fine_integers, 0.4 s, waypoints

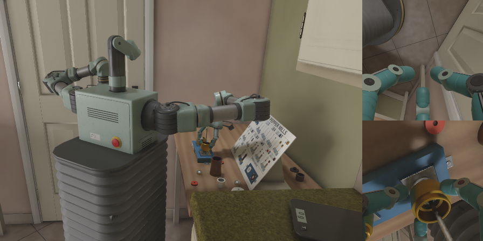R 386 -260 76, -32 11 -94, -89 30 34, 48, tips 0 -28 145, 31 14 146, -31 14 146. L 300 327 186, 0 0 -100, 1 100 0, 23, tips 0 20 147, 17 -10 147, -17 -10 147. Base. Camera -746 -648 605, 85 41 -33, 44 -89 4
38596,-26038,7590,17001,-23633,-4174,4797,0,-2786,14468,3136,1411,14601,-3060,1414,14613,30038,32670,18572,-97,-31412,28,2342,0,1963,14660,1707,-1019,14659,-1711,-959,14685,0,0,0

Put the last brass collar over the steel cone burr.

38645,-26034,6447,17004,-23639,-4165,3342,0,-2778,14470,2170,1287,14428,-2105,1228,14414,30047,32699,18560,-97,-31415,21,2366,0,2017,14618,1755,-1000,14716,-1693,-960,14685,-4,1,-2
